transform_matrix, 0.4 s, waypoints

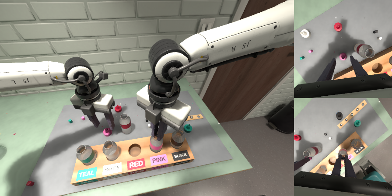R 333 -83 139, 0 0 -100, -77 -64 0, 12. L 449 116 72, 0 0 -100, -35 -94 0, 59. Base. Camera 151 -15 490, 71 -13 -69, -18 -98 0
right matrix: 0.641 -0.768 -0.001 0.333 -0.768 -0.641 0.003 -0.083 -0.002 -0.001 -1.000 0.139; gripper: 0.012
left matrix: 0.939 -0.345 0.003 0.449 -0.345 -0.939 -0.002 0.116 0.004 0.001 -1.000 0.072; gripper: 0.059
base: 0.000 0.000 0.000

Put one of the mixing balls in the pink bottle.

right matrix: 0.641 -0.768 -0.002 0.333 -0.768 -0.641 -0.006 -0.084 0.003 0.005 -1.000 0.139; gripper: 0.025
left matrix: 0.939 -0.345 0.005 0.449 -0.345 -0.939 -0.002 0.115 0.005 0.001 -1.000 0.065; gripper: 0.026
